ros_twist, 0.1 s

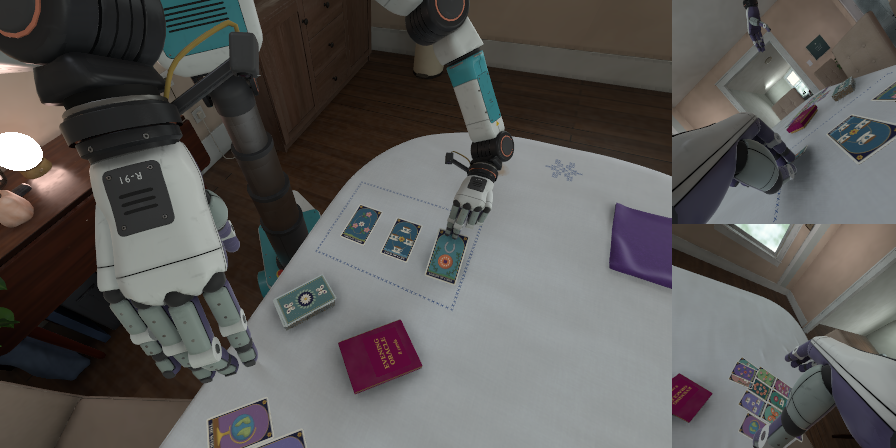R 633 14 414, 0 0 -100, 100 0 0, 93, tips 15 -10 122, 21 103 119, 4 105 123, -13 105 119, -28 101 98. L 433 408 44, 41 -40 -82, -58 58 -58, 0, tips 15 -40 122, 23 -53 121, 7 -53 122, -8 -29 64, -17 -31 56. Camera 773 94 659, -60 8 -80, 27 96 -10

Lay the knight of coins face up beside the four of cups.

right_twist: {linear: {x: 0.000, y: 0.000, z: 0.000}, angular: {x: 0.00, y: 0.00, z: 0.00}}
right_gripper: {position: 0.093}
right_thumb: {thumb_x: 0.000, thumb_y: 0.000, thumb_z: 0.000}
right_index: {index_x: 0.000, index_y: 0.000, index_z: 0.000}
right_middle: {middle_x: 0.000, middle_y: 0.000, middle_z: 0.000}
right_ring: {ring_x: 0.000, ring_y: 0.000, ring_z: 0.000}
right_little: {little_x: 0.000, little_y: 0.000, little_z: 0.000}
left_twist: {linear: {x: -0.015, y: 0.020, z: -0.045}, angular: {x: 0.00, y: 0.00, z: 0.00}}
left_gripper: {position: 0.000}
left_thumb: {thumb_x: 0.000, thumb_y: 0.017, thumb_z: 0.007}
left_index: {index_x: -0.001, index_y: -0.011, index_z: 0.000}
left_middle: {middle_x: 0.001, middle_y: -0.010, middle_z: 0.000}
left_ring: {ring_x: 0.000, ring_y: 0.000, ring_z: 0.000}
left_little: {little_x: 0.000, little_y: 0.000, little_z: 0.000}
